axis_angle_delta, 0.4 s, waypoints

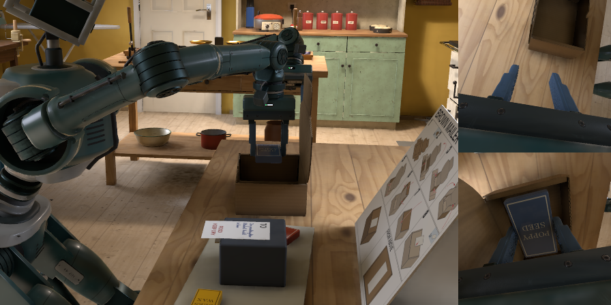R 517 -78 134, 1 0 -100, -100 1 -1, 55. L 585 221 169, 0 -63 -77, -100 0 0, 50. Base. Camera 478 -1391 500, -3 96 -27, 100 4 1

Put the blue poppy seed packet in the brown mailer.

right position: 0.2 6.4 -3.4; rotation: -0.04 0.15 0.99 0.5; gripper: 4.4
left position: 0.0 0.0 0.0
base: 0.0 0.0 0.0
